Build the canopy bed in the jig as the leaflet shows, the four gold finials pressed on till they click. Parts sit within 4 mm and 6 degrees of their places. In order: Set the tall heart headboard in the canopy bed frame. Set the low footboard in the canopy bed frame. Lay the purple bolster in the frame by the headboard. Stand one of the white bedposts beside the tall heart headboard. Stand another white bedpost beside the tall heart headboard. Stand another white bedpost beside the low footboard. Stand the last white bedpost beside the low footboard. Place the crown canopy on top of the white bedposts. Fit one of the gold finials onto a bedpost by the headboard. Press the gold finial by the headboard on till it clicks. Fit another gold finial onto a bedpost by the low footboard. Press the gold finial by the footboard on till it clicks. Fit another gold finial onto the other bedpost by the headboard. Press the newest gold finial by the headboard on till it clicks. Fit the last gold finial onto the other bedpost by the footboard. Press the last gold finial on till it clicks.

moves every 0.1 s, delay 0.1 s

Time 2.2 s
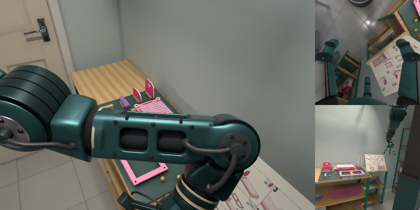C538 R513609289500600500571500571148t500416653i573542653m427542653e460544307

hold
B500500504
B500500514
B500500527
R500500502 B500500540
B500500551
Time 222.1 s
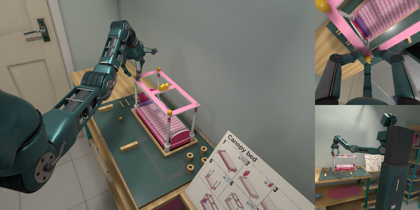C538 R477631479500600500442500418034t500475652i522513652m478513652e453599405

R497482500
R485492500
R472510500
R465526499
R465536496499502500500
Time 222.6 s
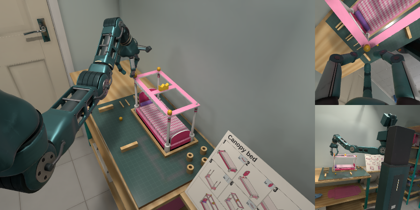C538 R469630479500600501442501418034t500475652i522513652m478513652e449600406

R471543490499505500500
R477545485500506500500
R480546484500506501500
R483545484500506501500
R490543485500505500500
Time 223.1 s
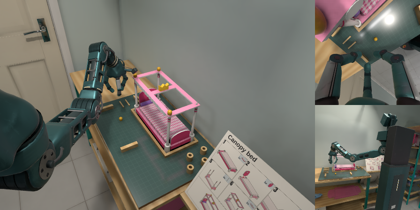C538 R453656471500600500434500425034t500475652i522513652m478513652e439629399

R497540486500504500500
R504535488499503500500
R509530489499502500500
R509525491500502500500
R507521492
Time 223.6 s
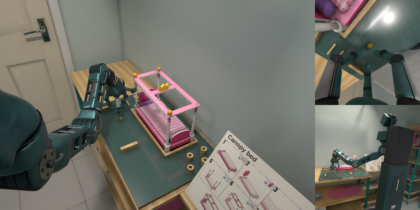C538 R455675465500600500430500429034t500475652i522513652m478513652e439642391

R505516494500501500500
R504511496
R503506498
hold
hold
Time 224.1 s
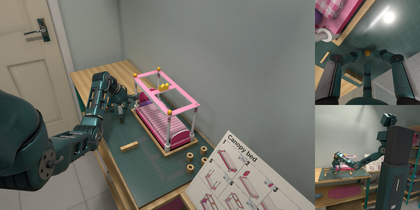C538 R457680463500600500429500429034t500475652i522513652m478513652e440645389

R500500499
R501503499
R502507499
R502509499
R501511499
R500512500
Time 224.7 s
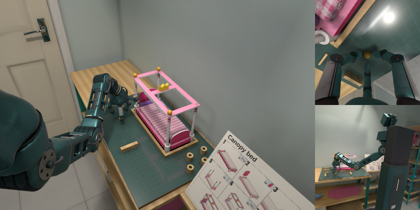C538 R458683463500600500429500429034t500475652i522513652m478513652e440647387

R500511500
R500507500500500499500
hold
hold
hold
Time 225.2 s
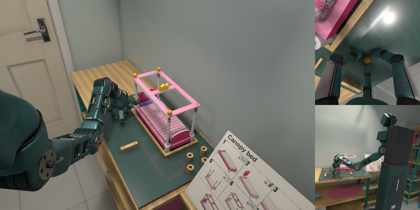C538 R458687463501600500429500429034t500475652i522513652m478513652e439648387

Rt500505500i495497500m505497500
Rt500511500i491495500m509495500
Rt500505500i497498500m503498500
Rt500507497i491495496m509495496
Rt500514493i481489489m520489489
Rt500522488i472484481m528484481
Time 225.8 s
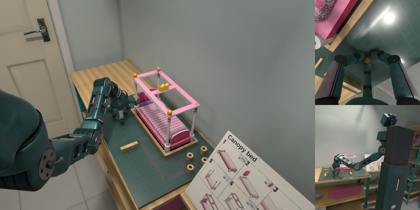C538 R458687463501600500429500429016t500484651i514508651m486508651e439648387

Rt500521489i474485482m526485482
Rm526485481
Ri476486483
Rm527484481
R500495500
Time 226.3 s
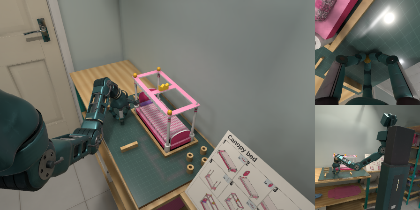C538 R458687462501600500429500429011t500487650i511506650m487507650e439648387

R500486500
R504475496501501499500
R510467490503504498500
R515462484504507497500
R518458480505508495500t500518490i476487484m526485481
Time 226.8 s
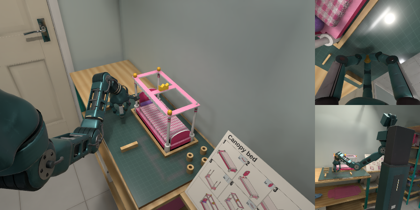C538 R460677461502600502427503431011t500487650i511506650m487507651e440647387

R519456479505508495500
R519456478505508495500
R520456478505509494500
R520456479504509494500i477488484
R522456480504508494500
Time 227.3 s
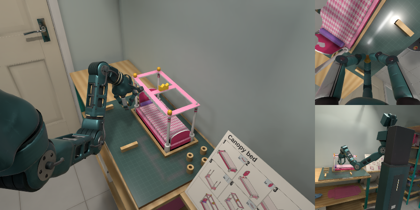C538 R470653449513598512419518444011t500487650i511506650m487507651e442647387

R525458479503508494500t500517490i478488485m525485482
R530463480502508496500
R536469483500508499500
R543476486499507501500
R548483488497506503500
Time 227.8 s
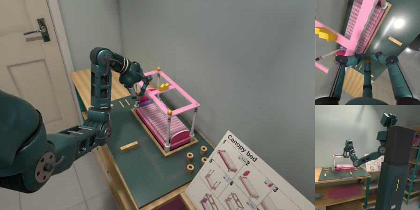C538 R488631438522596514412526460011t500487650i511507650m487507651e454637392

R551489490496505505500
R553492491496505506500
R552494491497505507500
R550494492498504507500i478489485m525485482
R548494493498504506500i478489485m525485482
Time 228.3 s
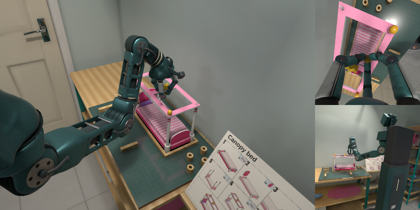C538 R516626432512599506406513467011t500487650i511507650m487507651e476623390

R544495493498503505500i478489485m525485482
R539496494498503504500i478489485m525485482
R534497495498503504500i478489485m525485482
R529498496499502503500i478489485m525485482
R524501496500502502500i478489485m525485482
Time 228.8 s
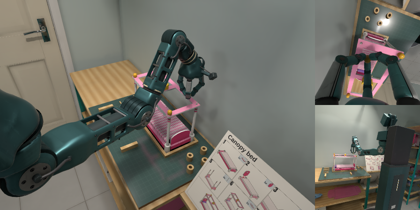C538 R536623429503600501404503472011t500487650i511507650m487507651e487611386

R516505498500502502500i478489485m525485482
R507509500i477489485m525485482
R501509500i477489485m525485482
Ri477489485m525485482
Ri478489485m525485482
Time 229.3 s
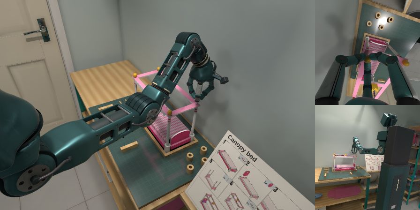C538 R544626428499600500403499474011t500487650i511507650m487507651e491608384

R500500500i478489485m525485482
Ri478489485m525485482
Ri477489485m525485482
Ri477489485
Ri477489485
R501500499i477490485
R502501498i477490485
R501504499499500500500i477490485
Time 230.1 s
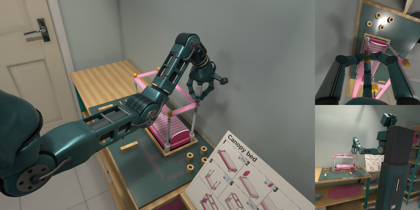C538 R544627427500600500403500474011t500487650i511507650m487507651e491608384

R500505500i477490485
R500505500i477490485
R500505500i477490485
R500506500i477490485
R500506500i477490485
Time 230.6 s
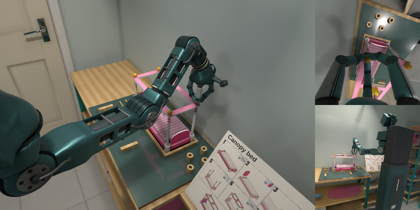C538 R544630427500600499403500474011t500487650i511507650m487507651e491610383

Ri477490485m525485481
R500501500i477490485m525485481
Rt499517490i477490485m525485481
Rt499517490i477490485m525485481
Rt499517490i477490485m525485481
Rt499517490i477490485m525485481
Rt500509496i488495494m513492492
Rt500501500i499500500m501500500
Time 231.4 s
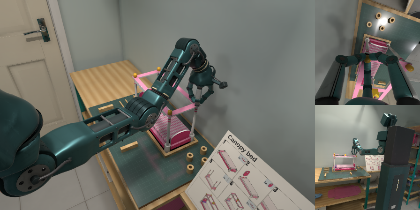C538 R544631427500600499403500474011t500487650i511507650m488507651e491611383

Rt500499500i501500500m499500500
Rt500499500i501501500m499501500
Rt500498499i501501499m499501499
Rt500498499i502501499m498501499
Rt500498499
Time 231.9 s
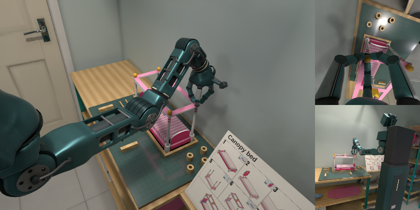C538 R544631427500600499403500474016t500484651i514508651m485509651e491611383

Rt500499500
R500498500t500498501i503502501m498501501
R499495501501500500500t500497502i503502502m498501502
R499494501t500496502i503502502m498501502
Ri502501501m498501501
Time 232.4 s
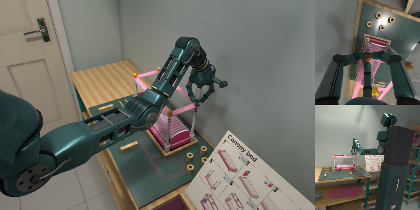C538 R544630427500600500403500474023t500481652i517510651m482510652e491610383

hold
Rt500499500i501501500
hold
Rt500505500i497498500m504498500
Rt500505500
Rm504498500
Rt500505500i496498500m504497500
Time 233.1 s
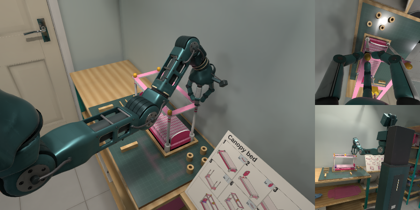C538 R544629427500600500403500474022t500482652i517510652m483510652e491610383

Rm504498500
Rt500501500i499499500m501499500
Rt500504498i495497498m506497497
Rt500508495i489494494m511494493
Rt500508496m511494494
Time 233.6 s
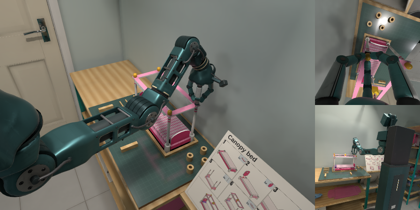C538 R544629427500600500403500474014t500485652i514508652m487508652e491610383

Rt500503499i496498498m504498498
R500503500
R500505500
R500508500
R500511500
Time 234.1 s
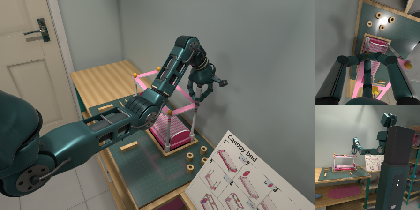C538 R544629427500600501403500474006t500489650i510506650m491505650e491610383

R500513501
R501514501
hold
hold
R500512501
R500507501
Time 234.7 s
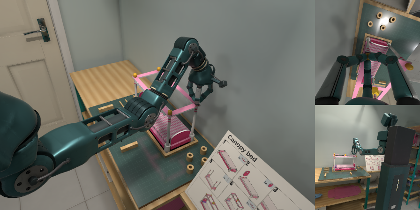C538 R544629427501600501403502474006t500490650i510506650m490506650e490611383

R500504500
R501501500
R501500500
hold
Rt500502499i497498499m503498499
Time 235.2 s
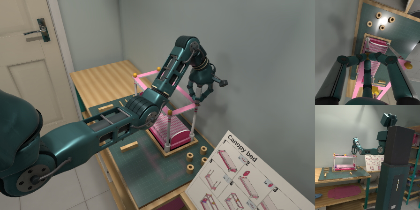C538 R544629427500600500403500474006t500489651i510506650m491505650e491610383

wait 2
Rt500501499i499499499m501499499
Rt500499500i500500499m500500499
Ri501501500m499501500
Rt500498500i502501500m498501500
Rt500497500i502501500m498501500
Rt500496500i503502500m497502500
Rt500492501i507504501m493504501
Ri507504502m493504502
Rt500495502i505503502
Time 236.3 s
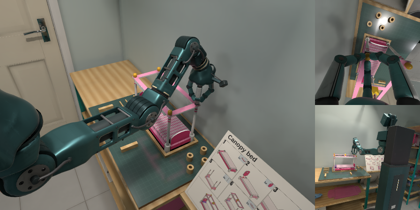C538 R544629427500600500403500474015t500484651i514508650m487508650e491610383

Rt500497501
R500501500m498501501
R500504500
R500505500
hold
